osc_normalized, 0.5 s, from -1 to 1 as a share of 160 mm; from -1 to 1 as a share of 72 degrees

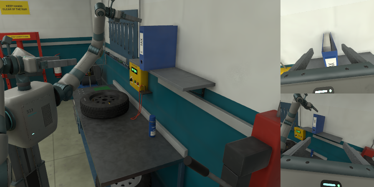R 401 -57 1717, 34 94 -7, 94 -34 5, 128. L 414 678 1858, 68 69 -25, 72 -70 0, 112. Camera 1006 -715 1890, -35 87 -36, 93 37 0

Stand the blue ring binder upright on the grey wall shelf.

[0.003, 0.000, -0.001, 0.000, 0.000, 0.000, -1.00, -0.051, -0.053, 0.004, 0.011, -0.010, 0.000, -0.76]
